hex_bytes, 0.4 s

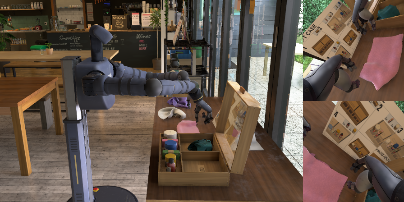R 284 643 1658, -21 98 -1, 98 21 4, 34, tips 15 22 124, 24 71 126, 6 71 125, -10 40 66, -21 39 60. L 261 636 1872, -6 100 4, -79 -7 61, 34, tips 15 -22 124, 24 -71 125, 6 -71 125, -10 -40 66, -21 -39 60. Base. Camera 743, 0 30 95, 100 2 0

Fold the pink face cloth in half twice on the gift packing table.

7FD80C80A800800800A508008008008008008008008008008008008008008008007C278282375E85D560A66800800800800800800800800800800800800800800800800800800
